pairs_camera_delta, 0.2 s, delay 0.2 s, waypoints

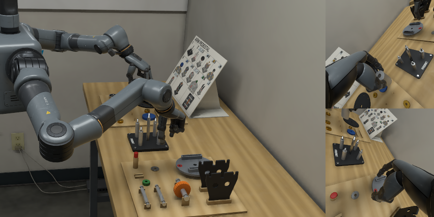R 20 97 1650, -7 92 39, 59 -27 76, 32, tips 17 13 123, 26 79 125, 6 44 75, -13 40 67. L -96 -89 1951, -7 92 39, -99 -11 10, 26, tips 16 -23 124, 25 -65 126, 6 -66 124, -13 -42 57. Base. Camera 1723, 6 -92 -39

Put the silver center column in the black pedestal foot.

R: position x=+0 y=-1 z=+0 rotation rx=+0.1 ry=+0.0 rz=+0.0 grip=-1 thumb thumb_x=+0 thumb_y=+0 thumb_z=+0 index index_x=+0 index_y=+0 index_z=+0 middle middle_x=+0 middle_y=+0 middle_z=+0 | L: position x=+35 y=+15 z=-96 rotation rx=+1.0 ry=-13.2 rz=-5.3 grip=-14 thumb thumb_x=+2 thumb_y=-19 thumb_z=-4 index index_x=-1 index_y=+11 index_z=-3 middle middle_x=+0 middle_y=+7 middle_z=-3 ring ring_x=+0 ring_y=+0 ring_z=+0 | base forward=+0 left=+0 turn_left=+0.0
